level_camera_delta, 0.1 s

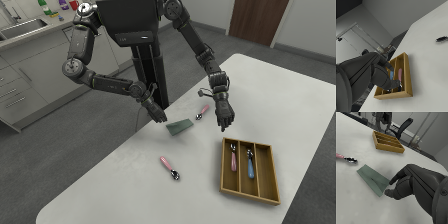R -81 628 491, 23 96 15, 57 0 -82, 7, tips 13 25 105, 13 53 105, 5 37 62, -8 34 55, -18 33 50. L 176 578 386, 5 96 -29, -10 29 95, 16, tips 12 -19 105, 13 -59 105, 6 -37 62, -8 -34 55, -18 -33 50. Camera 714, -7 76 64, 100 10 0

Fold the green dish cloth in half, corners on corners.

R511517508500500500500t500500500i500500500m500500499r500500500l501500499 L481505521505524498499t500500500i500500500m500500500r500500500l500500500
